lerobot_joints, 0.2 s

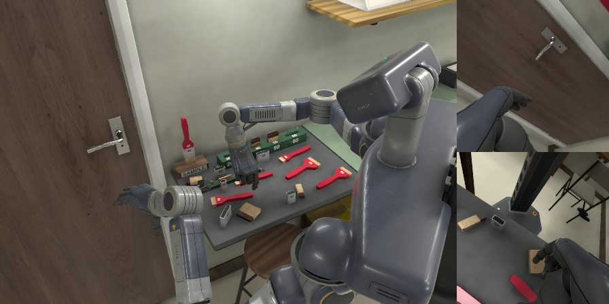R joints 36 84 -85 71 102 -103 -106, 487 -206 93, 18 -21 -96, -79 55 -27, 46, tips 15 5 124, 15 88 125, 6 44 74, -10 40 66, -21 39 59. L joints 43 64 -58 108 34 -79 23, 578 181 230, 38 8 -92, -90 27 -35, 96, tips 15 12 123, 21 -106 124, 4 -106 125, -13 -107 122, -28 -104 102. Torso joints 521. Base. Camera -32 650 959, 45 -66 -60, -85 -52 -7
{"right_j1.pos": 35.8, "right_j2.pos": 83.7, "right_j3.pos": -85.0, "right_j4.pos": 71.0, "right_j5.pos": 101.9, "right_j6.pos": -102.6, "right_j7.pos": -106.1, "right_grip.pos": 48, "right_thumb_x.pos": 15.1, "right_thumb_y.pos": 5.2, "right_thumb_z.pos": 124.2, "right_index_x.pos": 15.3, "right_index_y.pos": 88.2, "right_index_z.pos": 125.0, "right_middle_x.pos": 6.4, "right_middle_y.pos": 44.0, "right_middle_z.pos": 73.7, "right_ring_x.pos": -9.7, "right_ring_y.pos": 39.9, "right_ring_z.pos": 66.2, "right_little_x.pos": -21.3, "right_little_y.pos": 38.8, "right_little_z.pos": 59.3, "left_j1.pos": 43.4, "left_j2.pos": 64.1, "left_j3.pos": -57.6, "left_j4.pos": 108.1, "left_j5.pos": 33.7, "left_j6.pos": -79.5, "left_j7.pos": 23.0, "left_grip.pos": 100, "left_thumb_x.pos": 15.1, "left_thumb_y.pos": 12.0, "left_thumb_z.pos": 123.1, "left_index_x.pos": 21.1, "left_index_y.pos": -105.7, "left_index_z.pos": 124.2, "left_middle_x.pos": 4.0, "left_middle_y.pos": -106.2, "left_middle_z.pos": 125.3, "left_ring_x.pos": -12.5, "left_ring_y.pos": -106.9, "left_ring_z.pos": 121.5, "left_little_x.pos": -28.1, "left_little_y.pos": -104.4, "left_little_z.pos": 102.2, "t1.pos": 521.2, "forward.pos": 0.0, "left.pos": 0.0, "turn_left.pos": 0.0}

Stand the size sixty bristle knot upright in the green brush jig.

{"right_j1.pos": 28.9, "right_j2.pos": 85.8, "right_j3.pos": -89.9, "right_j4.pos": 66.4, "right_j5.pos": 106.1, "right_j6.pos": -105.7, "right_j7.pos": -109.5, "right_grip.pos": 48, "right_thumb_x.pos": 15.0, "right_thumb_y.pos": 5.5, "right_thumb_z.pos": 124.1, "right_index_x.pos": 15.3, "right_index_y.pos": 88.4, "right_index_z.pos": 125.0, "right_middle_x.pos": 6.5, "right_middle_y.pos": 43.9, "right_middle_z.pos": 73.4, "right_ring_x.pos": -9.7, "right_ring_y.pos": 39.9, "right_ring_z.pos": 66.3, "right_little_x.pos": -21.1, "right_little_y.pos": 38.8, "right_little_z.pos": 59.3, "left_j1.pos": 43.3, "left_j2.pos": 64.5, "left_j3.pos": -57.3, "left_j4.pos": 108.1, "left_j5.pos": 34.1, "left_j6.pos": -79.7, "left_j7.pos": 23.0, "left_grip.pos": 100, "left_thumb_x.pos": 15.1, "left_thumb_y.pos": 12.0, "left_thumb_z.pos": 123.1, "left_index_x.pos": 21.1, "left_index_y.pos": -105.7, "left_index_z.pos": 124.2, "left_middle_x.pos": 4.0, "left_middle_y.pos": -106.2, "left_middle_z.pos": 125.3, "left_ring_x.pos": -12.5, "left_ring_y.pos": -106.9, "left_ring_z.pos": 121.5, "left_little_x.pos": -28.1, "left_little_y.pos": -104.4, "left_little_z.pos": 102.2, "t1.pos": 519.0, "forward.pos": -0.1, "left.pos": 0.0, "turn_left.pos": 0.0}
